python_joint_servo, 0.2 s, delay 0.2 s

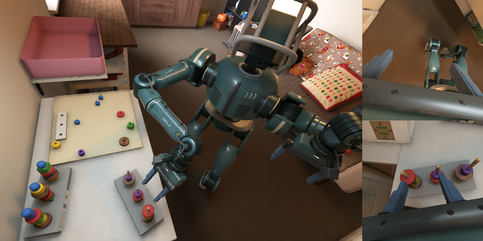R joints 92 13 -91 88 52 -90 -90, 585 -33 164, 62 -17 -76, -27 -96 0, 60. L joints 147 69 -108 121 -54 110 -125, 299 293 320, 0 0 -100, 0 -100 0, 110. Torso joints 295. Base. Camera 753 79 778, -60 -26 -76, -57 80 17
right.servo_j([1.610, 0.233, -1.582, 1.535, 0.905, -1.571, -1.569])
right.gripper.move(0.060)
left.servo_j([2.563, 1.200, -1.887, 2.103, -0.944, 1.915, -2.183])
left.gripper.move(0.110)
torso.move(0.295)
base.move(0.000, 0.000, 0.000)

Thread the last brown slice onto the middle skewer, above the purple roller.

right.servo_j([1.568, 0.561, -1.604, 1.883, 0.862, -1.497, -1.610])
